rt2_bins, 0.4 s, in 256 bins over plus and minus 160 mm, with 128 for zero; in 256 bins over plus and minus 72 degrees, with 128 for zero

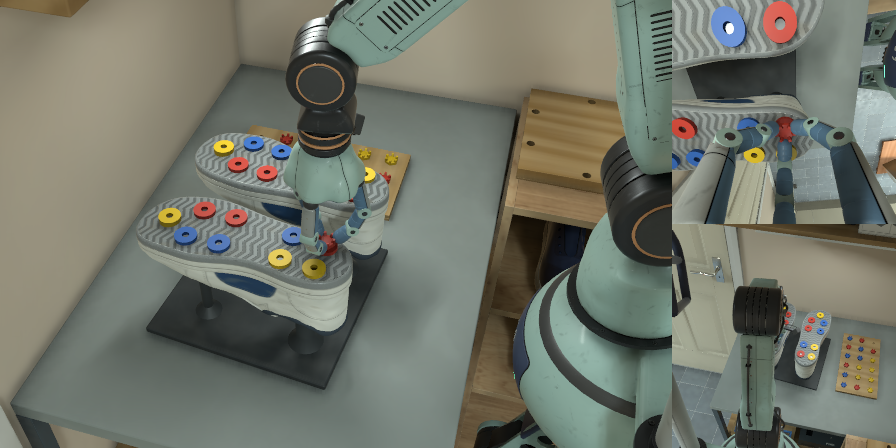R 357 63 213, 0 -1 -100, -81 59 0, 16, tips 0 -15 147, 16 8 146, -13 9 146. Base. Camera 144 714 895, 21 -69 -70, -95 -30 1

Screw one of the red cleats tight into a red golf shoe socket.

0 128 128 127 128 128 69 252 128 128 128 128 128 128 128 128 128 128 128 128
